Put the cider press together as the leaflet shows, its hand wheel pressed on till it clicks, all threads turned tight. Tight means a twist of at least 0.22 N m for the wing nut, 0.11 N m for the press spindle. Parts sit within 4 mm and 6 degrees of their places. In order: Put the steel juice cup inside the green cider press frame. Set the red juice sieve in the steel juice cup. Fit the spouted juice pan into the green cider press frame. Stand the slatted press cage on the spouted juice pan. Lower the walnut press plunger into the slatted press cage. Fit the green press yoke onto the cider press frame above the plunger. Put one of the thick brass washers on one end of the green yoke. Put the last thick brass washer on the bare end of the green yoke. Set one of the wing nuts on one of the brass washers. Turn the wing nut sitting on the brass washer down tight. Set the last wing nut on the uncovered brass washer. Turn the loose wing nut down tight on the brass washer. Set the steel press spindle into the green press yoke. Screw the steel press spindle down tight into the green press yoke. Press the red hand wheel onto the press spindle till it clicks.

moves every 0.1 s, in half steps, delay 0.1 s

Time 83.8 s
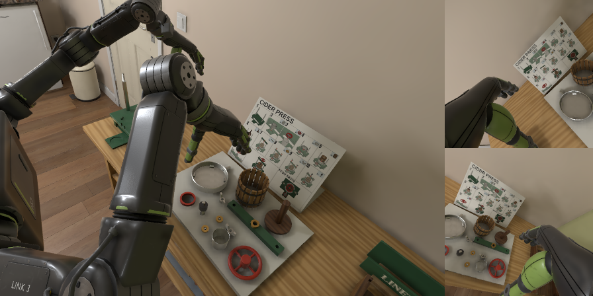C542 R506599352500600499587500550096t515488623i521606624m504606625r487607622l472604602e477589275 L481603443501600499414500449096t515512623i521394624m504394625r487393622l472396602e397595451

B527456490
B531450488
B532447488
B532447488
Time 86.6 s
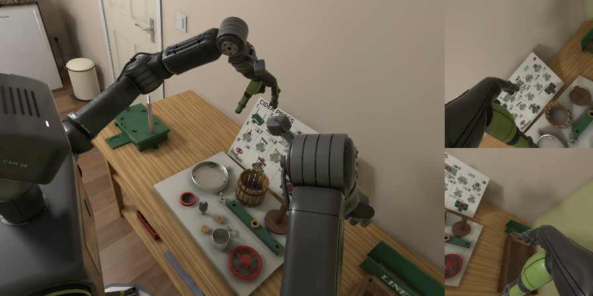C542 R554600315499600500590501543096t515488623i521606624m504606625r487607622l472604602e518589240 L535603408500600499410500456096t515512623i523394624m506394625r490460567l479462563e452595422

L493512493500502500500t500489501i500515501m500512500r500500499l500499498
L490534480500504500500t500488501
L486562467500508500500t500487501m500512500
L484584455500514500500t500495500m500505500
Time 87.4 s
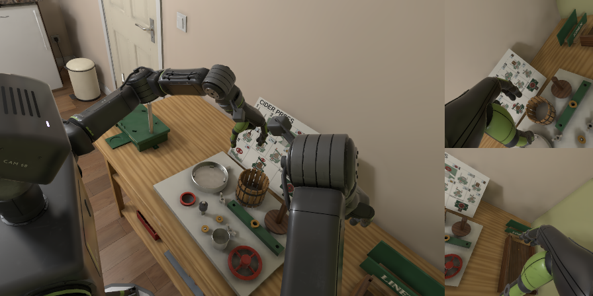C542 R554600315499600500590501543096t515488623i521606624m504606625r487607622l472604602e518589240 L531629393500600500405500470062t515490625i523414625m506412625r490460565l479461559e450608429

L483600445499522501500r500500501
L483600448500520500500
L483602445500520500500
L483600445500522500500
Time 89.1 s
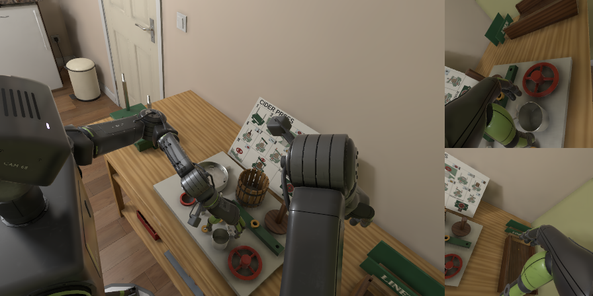C542 R554600315499600500590501543096t515488623i521606624m504606625r487607622l472604602e518590240 L522692359500600500401500511071t515496624i524410625m506410625r490460566l479461560e453643427

L497496500
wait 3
L492508497
L489520494
L490530495
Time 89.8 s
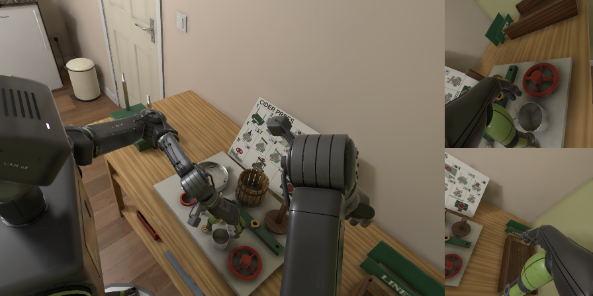C542 R554600315499600500590501543096t515488623i521606624m504606625r487607622l472604602e518590240 L521692359500600500401500511071t515496624i524410625m506410625r490460566l479461560e453643426

L496534498
L497530500
L499518501
hold
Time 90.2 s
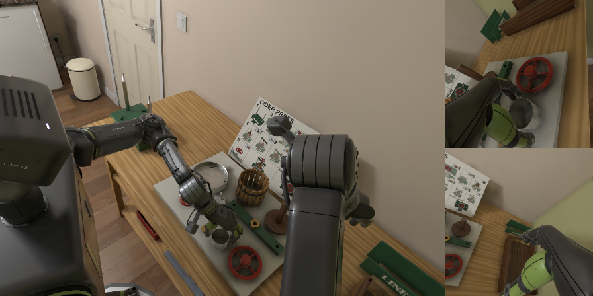C542 R554600315499600500590501543096t515488623i521606624m504606625r487607622l472604602e518590240 L520699358500600500401500511071t515496624i524410625m506410625r490460566l479461560e452648426

hold
L497498500t500495500i500505500m500505500
hold
Lt500495500i500505500m500505500
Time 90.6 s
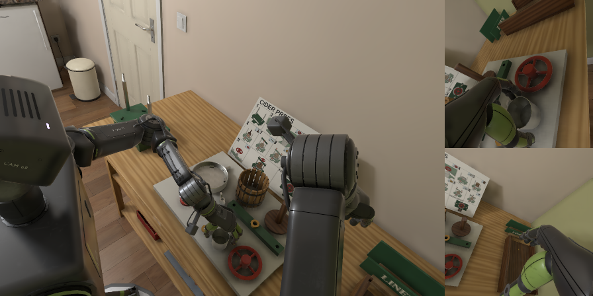C542 R554600315499600500590501543096t515488623i521606624m504606625r487607622l472604602e518590240 L520700358500600500401500511071t515496624i524410625m506410625r490460566l479461560e452648426

Lt500496500i500505500m500505500
Lt500496500i500505500m500505500
Lt500496500i500505500m500505500
Lt500496500i500505500m501505500
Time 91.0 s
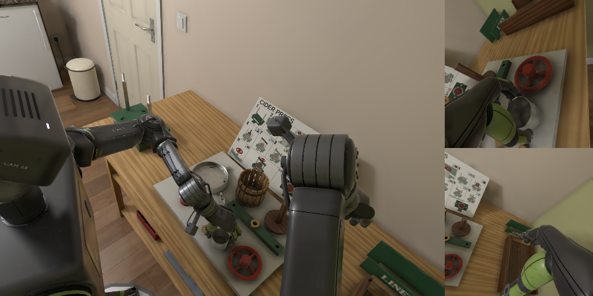C542 R554600315499600500590501543096t515488623i521606624m504606625r487607622l472604602e518590240 L520700358500600500401500511058t515490624i524417625m506418625r490460566l479461560e452648426

Lt500496500i500505500m501505500
Lt499500500i499500500m500501500
Lt500491499i499503500m500503499r500500499l500500499
Lt501482498i499507499m499507498r500500497l500500497
Lt502475496i499511498m500511497
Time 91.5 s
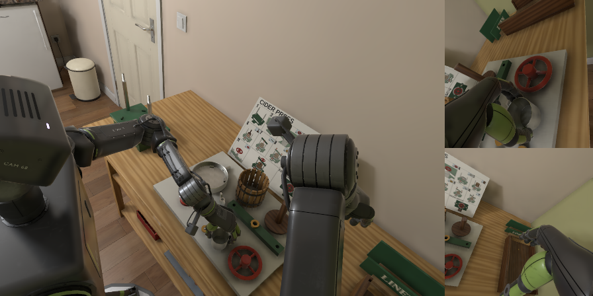C542 R554600315499600500590501543096t515488623i521606624m504606625r487607622l472604602e518590240 L520700358500600500401500511052t515488624i524422625m506421626r490460566l479461560e452648426

Lt502477496i499511498r500500497l501500497
Lt502476496i499513498m500513497r500500497
Ll501500498
Lr500500497l500500498
hold
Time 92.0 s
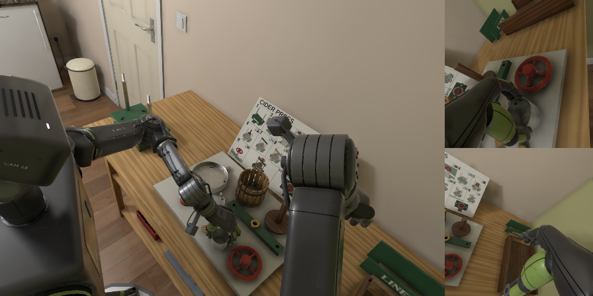C542 R554600315499600500590501543096t515488623i521606624m504606625r487607622l472604602e518590240 L520700358500600500401500511049t515486624i524423625m506422625r490460561l479461556e452648426

L497492503500498500500i499512498r500499497l500500498
L494468508500492500500e501480504
L488442519500482500500r500499498l500499498e499468508
L473424542500468500500e485464522
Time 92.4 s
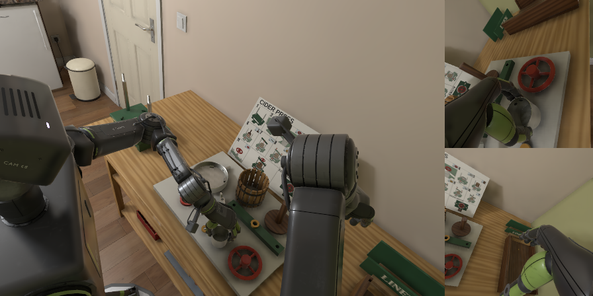C542 R554600315499600500590501543096t515488623i521606624m504606625r487607622l472604602e518590240 L520698359500600500400500509049t515486625i524423625m506422625r490459558l479460553e452647426

L459420568500456500500e468460534
L448426586500454500500r499499499l500499499e454460538
L443436596500454500500e439464543
L441452603500454500500
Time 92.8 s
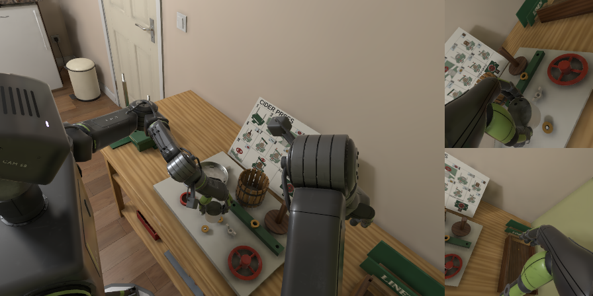C542 R554600315499600500590501543096t515488623i521606624m504606625r487607622l472604602e518589240 L511680375501600500403500476049t515486625i524423625m506422625r490458557l478459552e446638433

L440464607501454501500r500499499
L440478610501454501500
L440486610501456501500
L441494611501456501500e406486524
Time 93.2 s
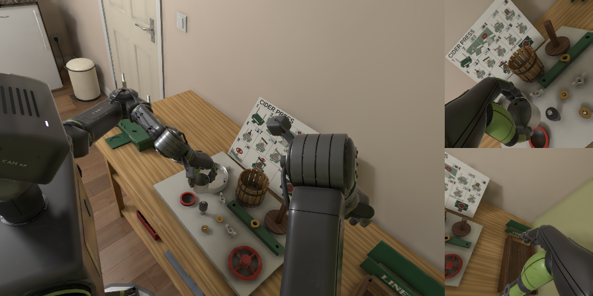C542 R554600315499600500590501543096t515488623i521606624m504606625r487607622l472604602e518589240 L499674398501600500416500445049t515486625i524423625m506422625r490458556l478459551e429634441

L440498610500456500500e405484517
L437500607500456500500e406486511
L431502604501456501500e410490505
L423502597501456501500e412488498
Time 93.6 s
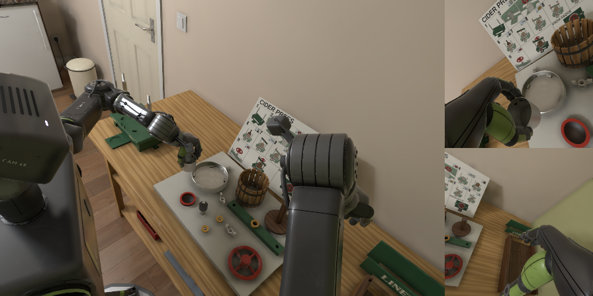C542 R554600315499600500590501543096t515488623i521606624m504606625r487607622l472604602e518589240 L486674422501600500438500421049t515486625i524423625m506422625r490457556l478459551e408631445

L417502590500456500500
L407502582500454500500
L401502575501454501500
L395502566501456501500
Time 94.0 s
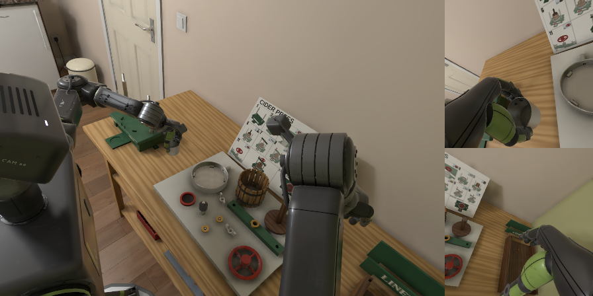C542 R554600315499600500590501543096t515488623i521606624m504606625r487607622l472604602e518589240 L468675441501600500468500405049t515486625i524423625m506422625r490457556l478459551e388628443

L392500559500456500500
L388500549500454500500
L384500544501454501500
L383502543501456501500e423480453
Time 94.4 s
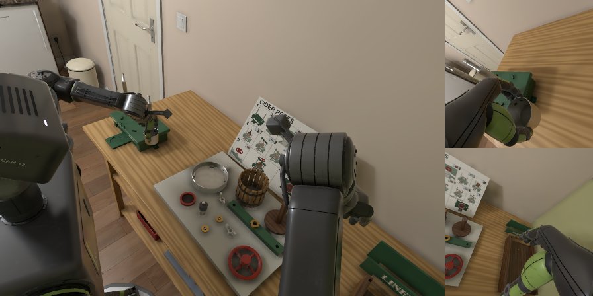C542 R554600315499600499590501543096t515488623i521606624m504606625r487607622l472604602e518589240 L444676454501600500501500400049t515486625i524423625m506422625r490457556l478459551e369623436

L384504541500456500500
L387508544500456500500
L388514549499456501500
L395522553500456500500
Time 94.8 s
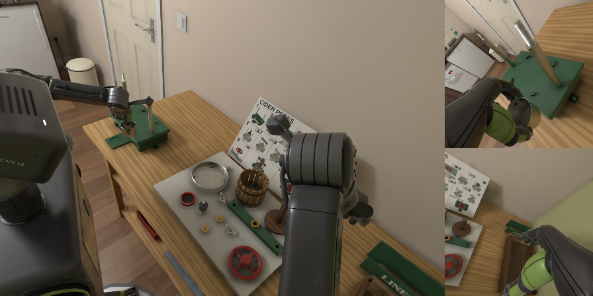C542 R554600315499600499590501543096t515488623i521606624m504606625r487607622l472604602e518589240 L419678464501600500534499406049t515486625i524423625m506422625r490457556l478459551e353618425

L403528557501458501500
L426530552501466501500
L452526540501476501500e503506503
L479514521501488501500e505510506
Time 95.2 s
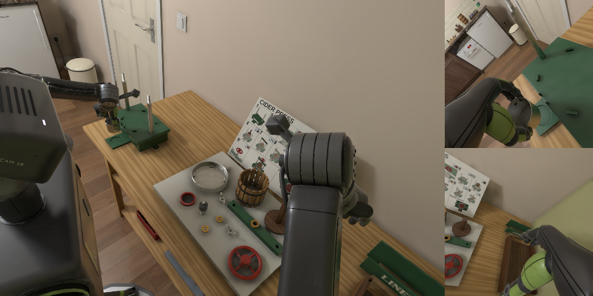C542 R554600315499600499590501543096t515488623i521606624m504606625r487607622l472604602e518589240 L400684476501600500558499419049t515486625i524423625m506422625r490457556l478459551e348616420

hold
hold
hold
hold
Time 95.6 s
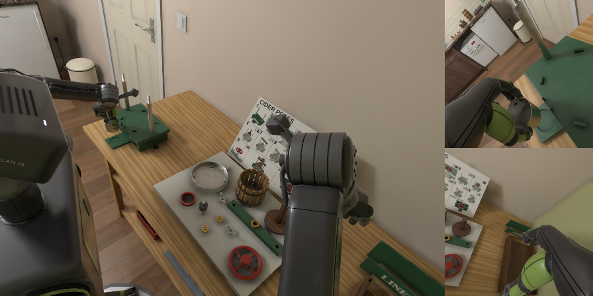C542 R554600315499600499590501543096t515488623i521606624m504606625r487607622l472604602e518589240 L399686478500600500561500421049t515486625i524423625m506422625r490457556l478459551e349617421

hold
L502498496
hold
hold
hold
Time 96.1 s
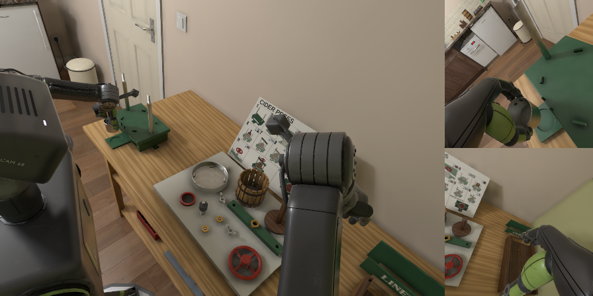C542 R554600315499600499590501543096t515488623i521606624m504606625r487607622l472604602e518589240 L399686477500600500561500421049t515486625i524423625m506422625r490457556l478459551e349617421

L506506500499500499500
L511518503
L510532502
L506540500501500499500
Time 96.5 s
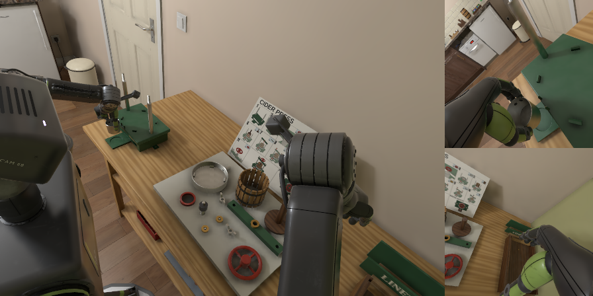C542 R554600315499600499590501543096t515488623i521606624m504606625r487607622l472604602e518589240 L400688478501600499561499421049t515486625i524423625m506422625r490457556l478459551e350617422

L500544500
L500542497
L500530497
L499516499
